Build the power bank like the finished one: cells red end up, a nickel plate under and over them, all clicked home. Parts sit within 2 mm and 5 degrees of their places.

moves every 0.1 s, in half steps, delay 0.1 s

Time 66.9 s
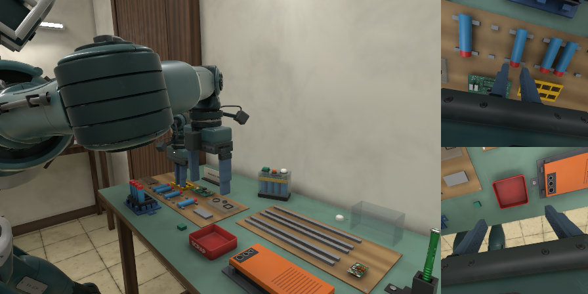C512 R486552384500600500563500422099e472502310 L456579464494600495437500578021e401481483

L500522500500498500500e504520508
L500530500e503530515
L499528502e502532517
L500520500e500524513
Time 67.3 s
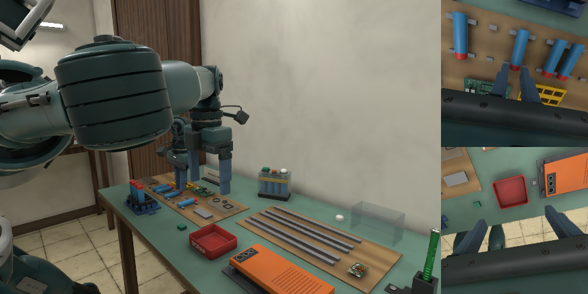C512 R486552384500600500563500422099e472502310 L456583464494600495436500577021e401485484

L500510500e498516512
L500502500
hold
hold
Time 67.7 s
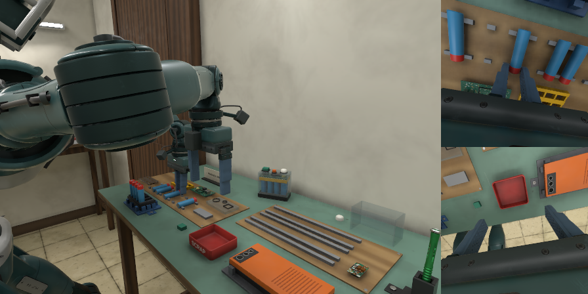C512 R486552384500600500563500422099e472502310 L456585464494600495436500577021e401489486

L500500500500500500489
hold
hold
hold
L500490500
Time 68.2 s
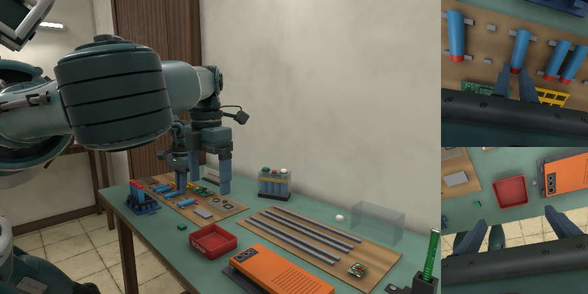C512 R486552384500600500563500422099e472502310 L456585464494600495436500577017e401489486

L500472500e490494512
L500462500497504495500e478498531
L499470502491516485500e465506549
L497478500489524478500
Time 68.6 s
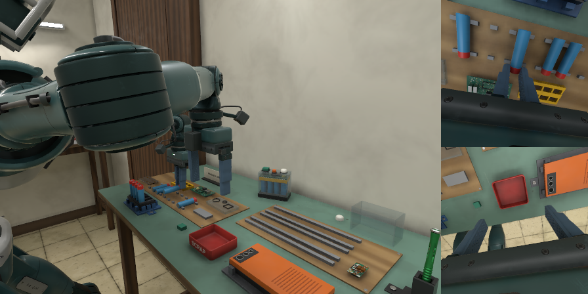C512 R486552384500600500563501422099e472502310 L456580463496600493438503579017e399488489

L498482499486526476500
L498480496486526476500
L495484496486526476500
L495484496487526474500
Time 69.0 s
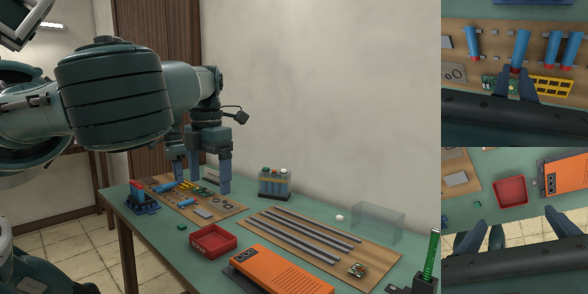C512 R486552384500600500563501422099e472502310 L455576463512598483457521588017e390488499

L493484497487526474500
L492484494487528474500
L491486492486528476500
L489490491486526476500
